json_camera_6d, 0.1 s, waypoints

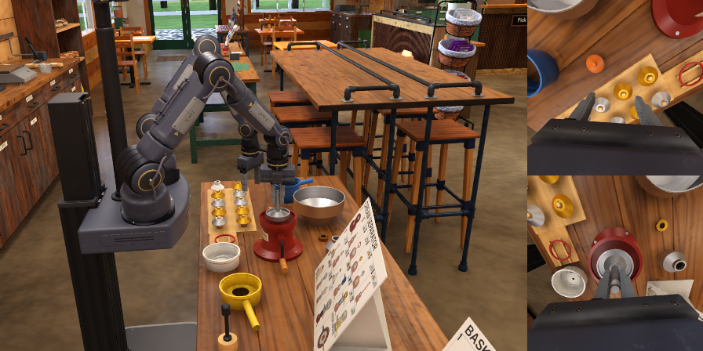R 47 82 1632, 2 93 37, 100 1 -7, 15. L -47 34 1878, 1 93 37, -55 31 -77, 72. Base. Camera 1602, -2 -93 -37
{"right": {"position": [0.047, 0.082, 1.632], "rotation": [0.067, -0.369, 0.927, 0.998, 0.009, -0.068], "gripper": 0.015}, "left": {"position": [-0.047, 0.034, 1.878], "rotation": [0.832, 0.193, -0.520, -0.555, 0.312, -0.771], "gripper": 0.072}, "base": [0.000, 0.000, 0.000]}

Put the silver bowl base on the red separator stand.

{"right": {"position": [0.047, 0.087, 1.633], "rotation": [0.066, -0.362, 0.930, 0.998, 0.009, -0.068], "gripper": 0.045}, "left": {"position": [-0.047, 0.034, 1.878], "rotation": [0.833, 0.193, -0.519, -0.554, 0.315, -0.771], "gripper": 0.072}, "base": [0.000, -0.001, 0.000]}
